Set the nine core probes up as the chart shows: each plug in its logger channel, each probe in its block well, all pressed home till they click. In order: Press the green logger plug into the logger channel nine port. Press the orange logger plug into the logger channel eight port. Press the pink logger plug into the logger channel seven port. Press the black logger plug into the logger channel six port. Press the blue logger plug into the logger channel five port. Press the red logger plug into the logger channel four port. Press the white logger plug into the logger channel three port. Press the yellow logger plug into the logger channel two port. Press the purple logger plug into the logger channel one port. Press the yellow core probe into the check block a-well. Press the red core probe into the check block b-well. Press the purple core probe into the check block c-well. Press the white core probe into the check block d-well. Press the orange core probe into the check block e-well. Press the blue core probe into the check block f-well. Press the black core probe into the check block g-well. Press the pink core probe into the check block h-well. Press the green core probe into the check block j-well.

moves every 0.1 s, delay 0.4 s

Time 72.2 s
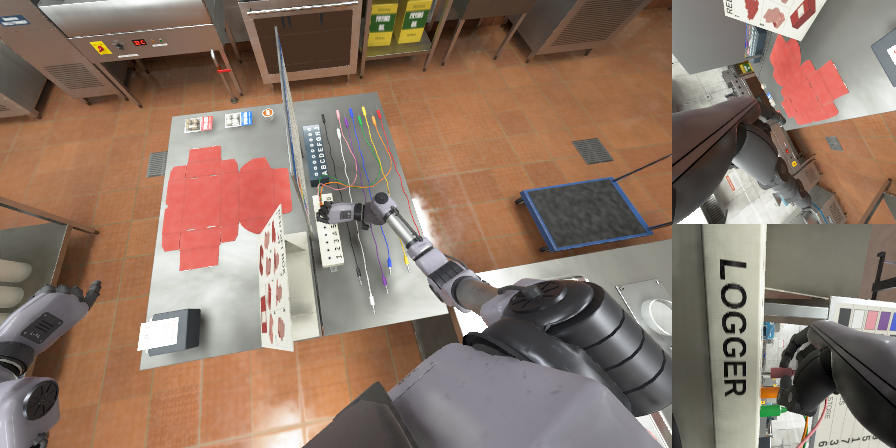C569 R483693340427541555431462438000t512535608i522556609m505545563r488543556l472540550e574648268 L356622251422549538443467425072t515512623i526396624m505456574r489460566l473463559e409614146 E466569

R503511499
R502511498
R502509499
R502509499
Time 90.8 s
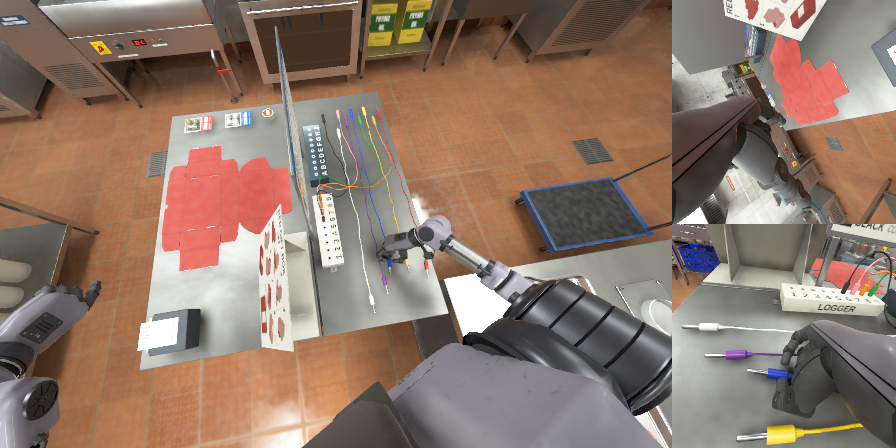C569 R549709294496590458403506522008t515530608i522563609m505543574r489540566l473537559e618632251 L356622251422549538443467425072t515512623i526396624m505456574r489460566l473463559e409614146 E466569

hold
hold
Rt500501500i500499500
Rt500504500i500496500
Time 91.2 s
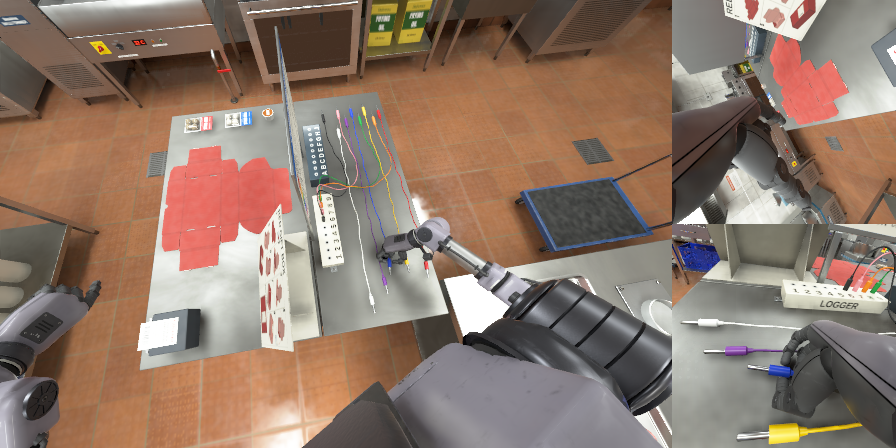C569 R549711294496590458403506522008t516530608i522563609m505543574r489540566l473537559e616633250 L356622251422549538443467425072t515512623i526396624m505456574r489460566l473463559e409614146 E466569

Ri500496500
Rt500504500i500495500
Ri500495500
Rt500502499i500497498
Rt501511495i499489493m500500497r500500498l500500498
Rt503520489i499482487r500500497
Rt503516492i499486491m500500497l500500497
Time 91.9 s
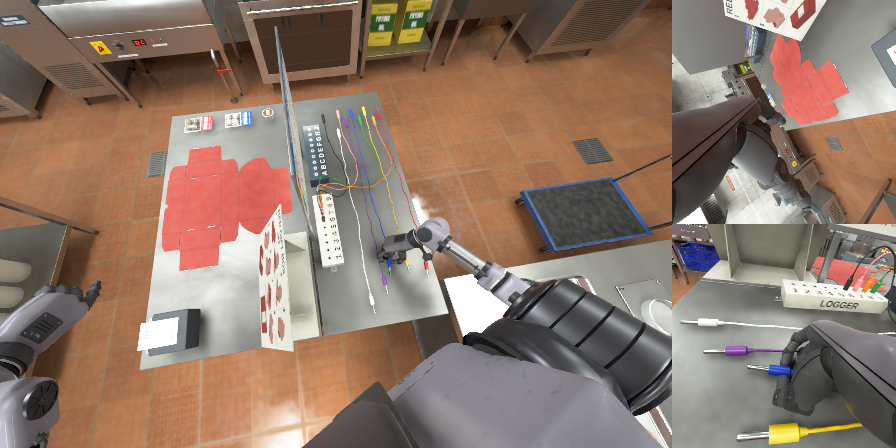C569 R549711294496591458403506522004t516533608i522560609m505543574r489540566l473537559e616633250 L356622251422549538443467425072t515512623i526396624m505456574r489460566l473463559e409614146 E466569

R500498501t503513494i499489494m500500497r500500497
R499494502t503510496i499492496m500500497r500500497l500500498
R498488504m500500497l500500498
R496481506m500500497r500500497l500500498
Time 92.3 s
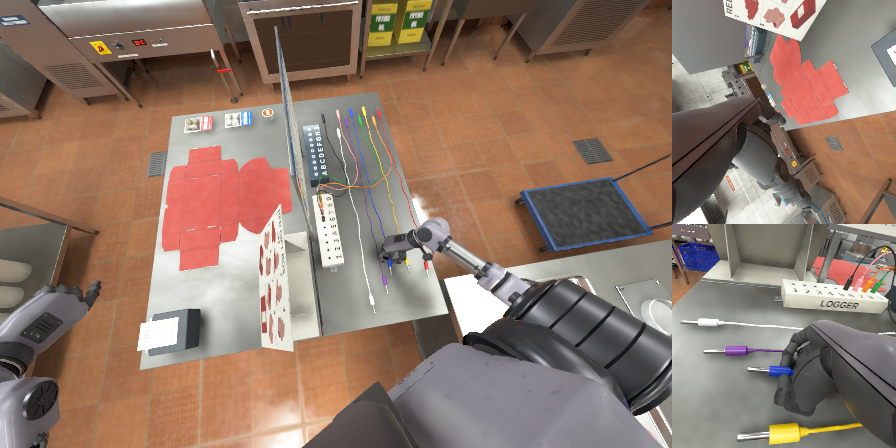C569 R549711294496590458403506522000t515535607i522556608m505544572r489540564l473538558e616633250 L356622251422549538443467425072t515512623i526396624m505456574r489460566l473463559e409614146 E466569

R489474510502500501500
R482468514505498502500m500500497r500501497l500501498
R473466517511495505500
R467467519518493508500i499491496m500500497l500501498
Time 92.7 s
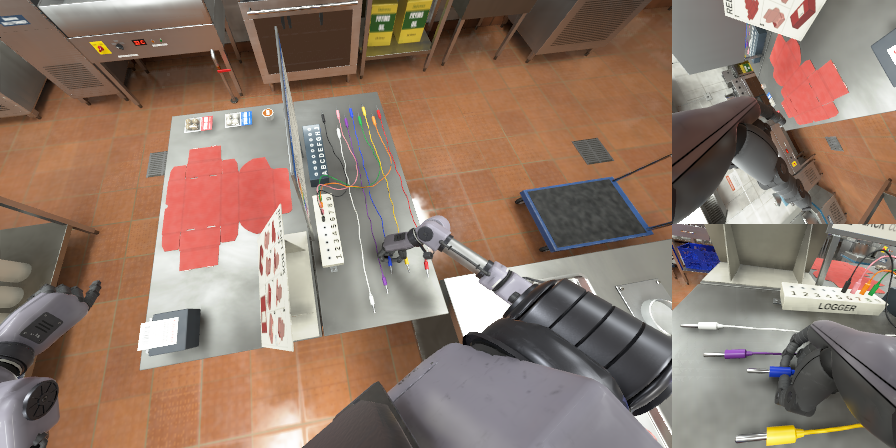C569 R549710294496591458403506522000t514535608i522556608m505544569r489540561l473537556e618632251 L356622251422549538443467425072t515512623i526396624m505456574r489460566l473463559e409614146 E466569

R464473517521492510500t503511494i499490495m500501498r500501499
R464478516522491510500t503511495i499491495l500501499
R465482515523491510500t504513494i499489494m500501499r500501499l500501499
R467485514523491510500t504515492i499487492r500501499
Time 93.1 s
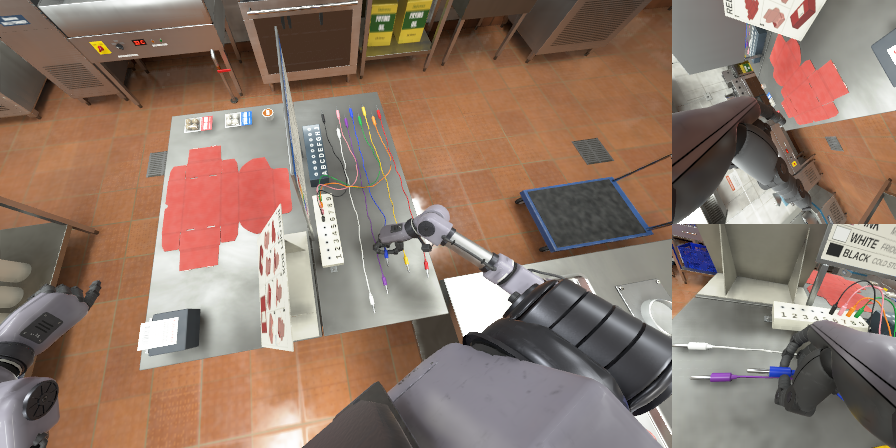C569 R541696301494594466402501519000t514535608i522556608m505544565r488541557l473538553e619630255 L356622251422549538443467425072t515512623i526396624m505456574r489460566l473463559e409614146 E466569

R469488513522492510500t504513494i499489494r500501499l500501499
R470490513522492510500t504515492i499487492
R471493511522491510500t505517490i499485490
R472494511522491510500t505519489i499483489
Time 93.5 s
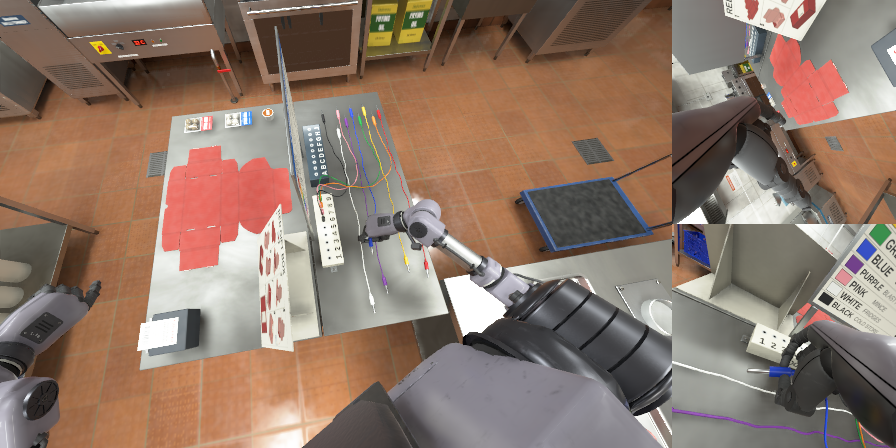C569 R528687307484598491401484506001t514535608i522556609m505545563r488542556l472539552e612636252 L356622251422549538443467425072t515512623i526396624m505456574r489460566l473463559e409614146 E466569

R473496511522492510500t506521487i499481487
R473497511523492510500t506522486i499480486
R474499510523491510500
R475501510522491510500t506520488i499482488
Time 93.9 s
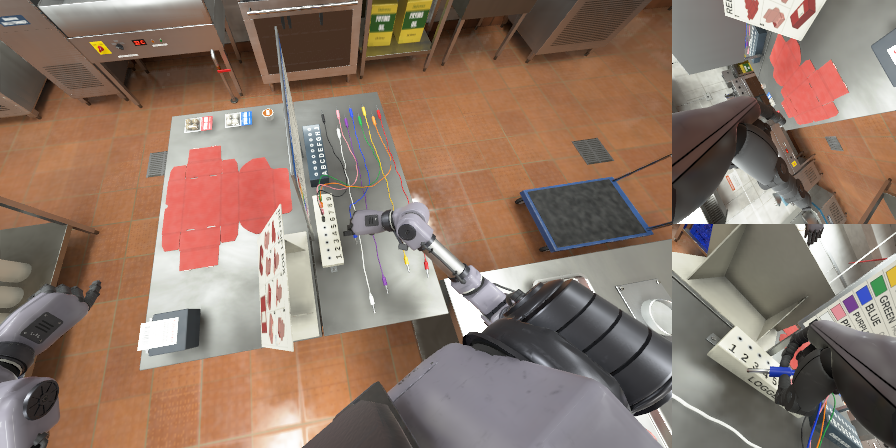C569 R512682315466591523406469483001t514535608i522556609m505545563r488543555l472540551e601643247 L356622251422549538443467425072t515512623i526396624m505456574r489460566l473463559e409614146 E466569

R477503510522491510500t506522486i498481486
R479505509522491510500
R482507508519493509500t506520488i499482488
R486508506515494506500t507522486i499480486
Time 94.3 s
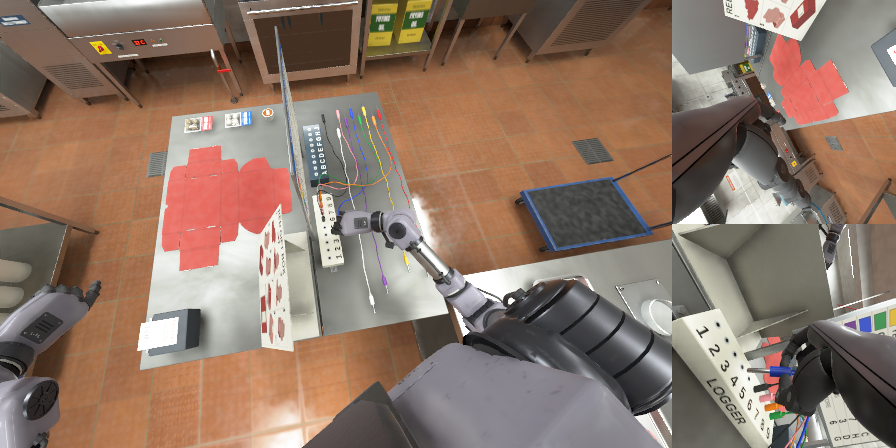C569 R499680320449573545415465460000t514535607i522556609m505545563r488543555l472540551e592647245 L356622251422549538443467425072t515512623i526396624m505456574r489460566l473463559e409614146 E466569

R490510504509496503500t507520488i499482488
R493510503t506516491i499486491m500501499
R496508502t505511494i499490494r500501499l500501499
R499505501t504510495i499491496
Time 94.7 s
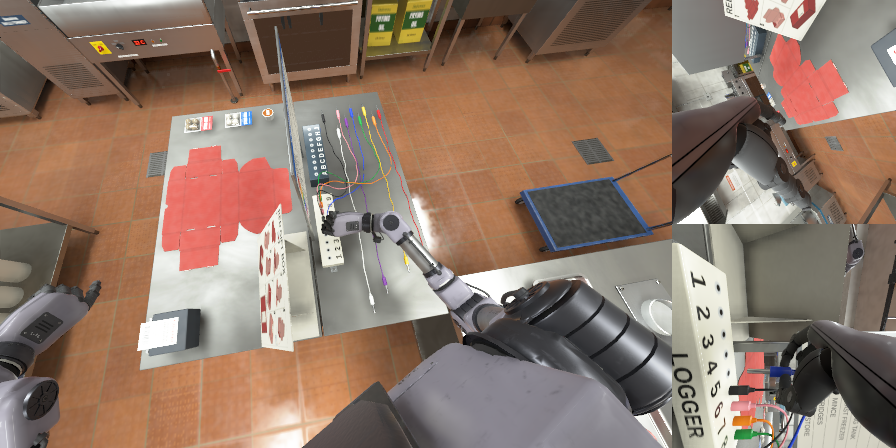C569 R490680324435551556425468442000t514536607i522556609m505545563r488543555l472540551e586649249 L356622251422549538443467425072t515512623i526396624m505456574r489460566l473463559e409614146 E466569

R500503500t504510495
Rm500499501r500500501l500500501
hold
hold
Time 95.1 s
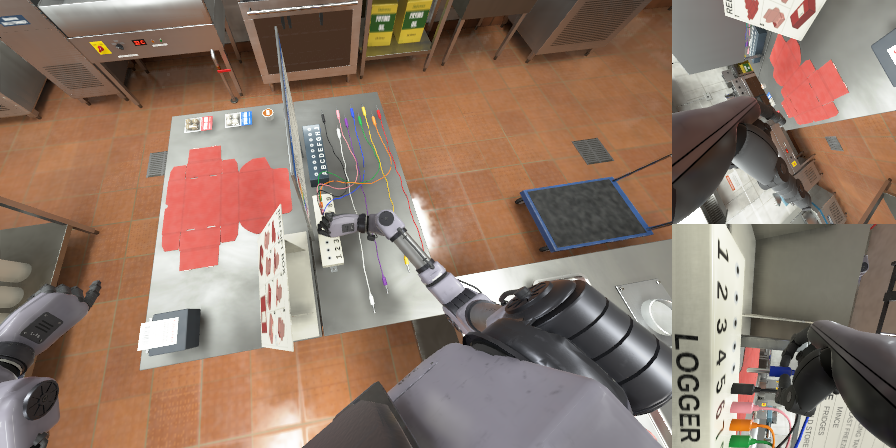C569 R486684325430542558429471436000t514535608i522556609m505545562r488543555l472540551e582649251 L356622251422549538443467425072t515512623i526396624m505456574r489460566l473463559e409614146 E466569

R500503500499500501500
R500506500498500502500
R500507501
R500505501
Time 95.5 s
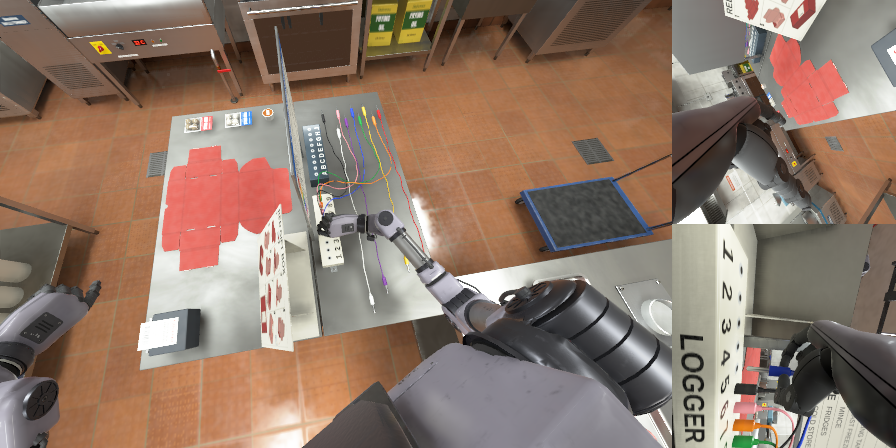C569 R486685325430542558429471436001t515535608i522557609m505545562r488544555l472541551e582650251 L356622251422549538443467425072t515512623i526396624m505456574r489460566l473463559e409614146 E466569

R500502500
hold
hold
hold
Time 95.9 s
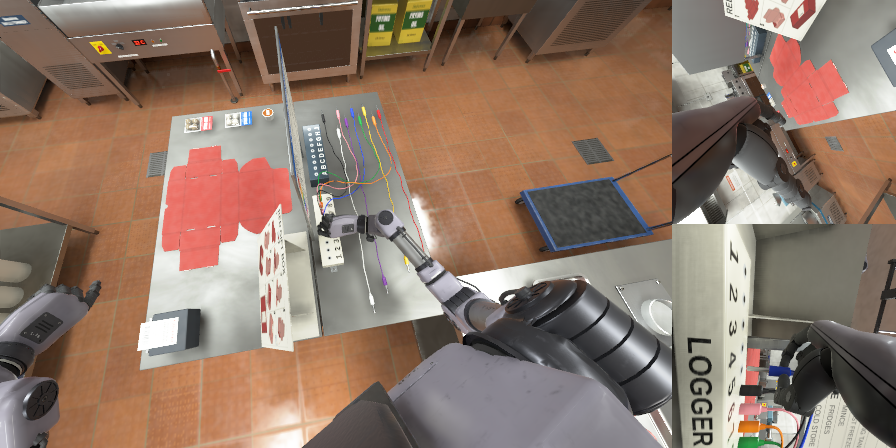C569 R486687325430542557430469436001t515535608i522557609m505545563r488544555l472541551e581650252 L356622251422549538443467425072t515512623i526396624m505456574r489460566l473463559e409614146 E466569

hold
R500501501
hold
R500501501
R500502501
R500502500
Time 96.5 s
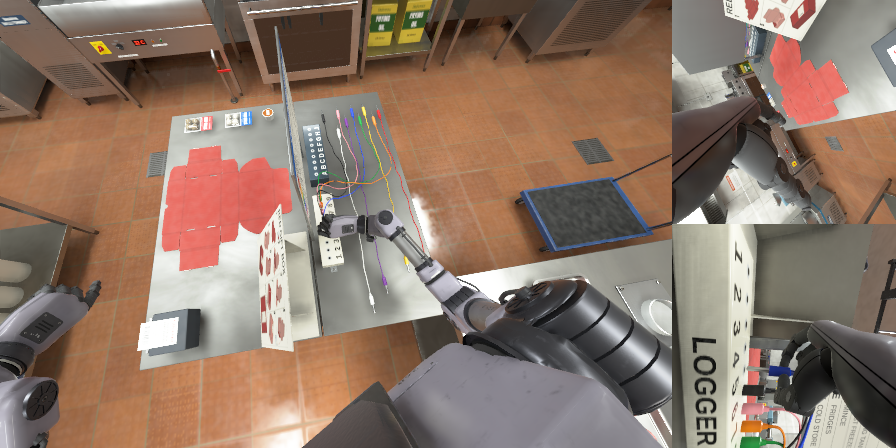C569 R486688325429542557430469436001t515535608i522557609m505545563r488544555l472541551e581650252 L356622251422549538443467425072t515512623i526396624m505456574r489460566l473463559e409614146 E466569

R500502500
R500503500
R500503500
R500503499
